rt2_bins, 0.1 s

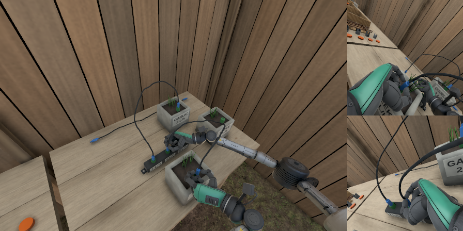R 725 -77 82, 1 91 -41, 100 -1 1, 0, tips 18 40 106, 18 57 108, 6 45 63, -10 43 56, -22 42 51. L 533 -74 171, 81 -48 -34, -50 -86 0, 9, tips 18 -30 107, 18 -65 108, 6 -43 74, -10 -41 65, -22 -39 59. Base. Camera 393 186 722, 54 -47 -70, -62 -78 5

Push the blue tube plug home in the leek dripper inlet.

0 128 128 128 128 128 128 255 128 128 128 128 128 128 128 128 128 128 128 128 128 128 128 128 127 128 128 128 128 231 128 128 128 128 128 128 128 128 128 128 128 128 128 128 128 128 128 128
